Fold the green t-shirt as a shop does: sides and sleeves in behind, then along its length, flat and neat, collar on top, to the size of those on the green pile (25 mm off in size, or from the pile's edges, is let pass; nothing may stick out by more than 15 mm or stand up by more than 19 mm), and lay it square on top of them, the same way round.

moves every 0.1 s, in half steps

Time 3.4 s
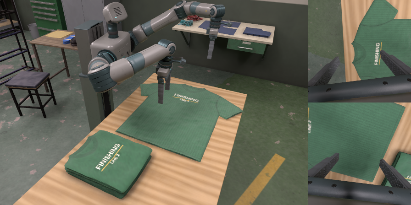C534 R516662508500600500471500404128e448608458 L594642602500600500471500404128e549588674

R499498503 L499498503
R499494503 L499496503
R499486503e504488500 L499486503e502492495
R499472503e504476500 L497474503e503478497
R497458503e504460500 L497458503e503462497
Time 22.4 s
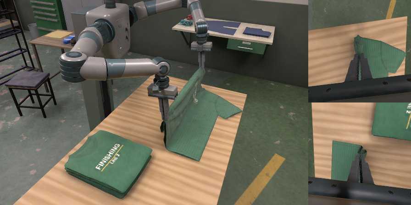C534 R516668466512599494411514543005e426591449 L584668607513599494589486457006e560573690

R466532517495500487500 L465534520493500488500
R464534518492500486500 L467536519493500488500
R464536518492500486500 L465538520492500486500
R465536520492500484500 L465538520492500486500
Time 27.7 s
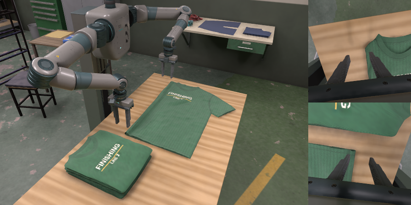C534 R460700493500600500410500544060e392600453 L528700634500600500590500456060e557603707

R535448485 L535450485
R537460484e515498499 L535462485e502460495
R526476490e516500496 L524478491
R511488496e509500496 L513488495
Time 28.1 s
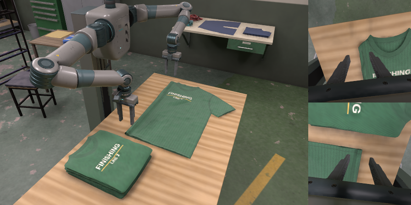C534 R465693490500600500410500544060e394600453 L534694631500600500590500456060e558596707

Re506500498
hold
hold
R510498498 L505500492
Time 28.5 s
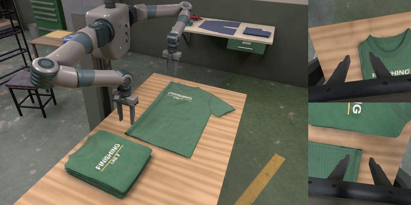C534 R465693490500600500410500544060e394600452 L534693631500600500590500456060e558596706

R519498495 L513500484
R530498489 L524500478
R535498485 L533498479
R540498482 L540498480
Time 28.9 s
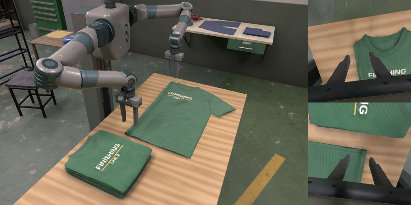C534 R471693488500600500410500544060e398600451 L538693627500600501590500456060e559595704

R544498481 L544498481
R550496479 L548498479
R553498475 L553498475
R556498474 L556498472e507494478
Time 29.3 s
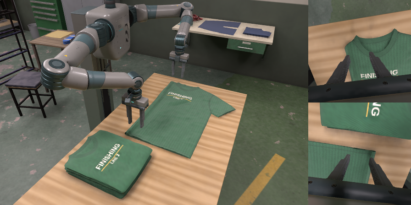C534 R479693484499600500410499544060e405600450 L547693623500600500590500456060e560595701

R559498471 L559500471e508490476
R561496470e552502495 L562498472
R563496469 L564498471
R564500471 L564500471
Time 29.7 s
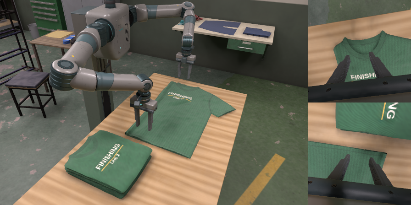C534 R490693478499600500410499544060e414600449 L558693618500600501590500456060e561594697

R566500470 L565500469
R568502470 L567504468
R569506467 L569508467
R569508467 L569510467
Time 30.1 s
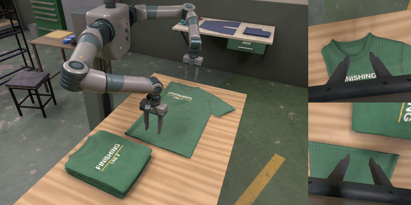C534 R503694473499600500410499544060e424601449 L570694612500600501590501456060e562595691

R567512468 L567514468
R566516470 L566516470
R562518472e562504506 L562520472e506518455
R558520473e561506509 L558522473e506520455
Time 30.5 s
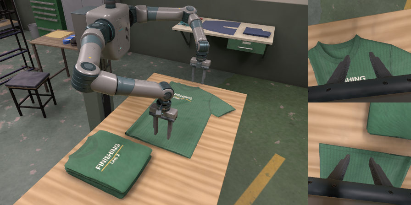C534 R514698467499600501410499544060e434602449 L582698606500600501590501456060e563598684

R555524475e559508509 L553528475e503524458
R549532477e556514511 L549534477e502530456
R544538481 L544540481
R535542485 L535542485
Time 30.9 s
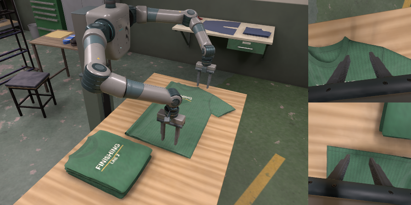C534 R523704463499600500410499544060e444604451 L590704602500600501590501456060e564602677

R525542488 L524544491
R515542494 L514542492
R507540497 L507540497
R504536500 L504536500
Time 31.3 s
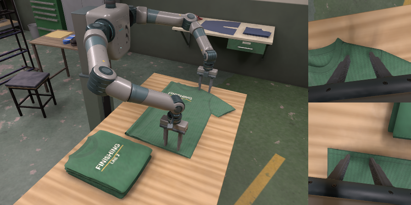C534 R526712461499600500410499544060e448607453 L593712601500600501590500456060e563608673

R500530500 L501532502
R499518503
L499508503
hold
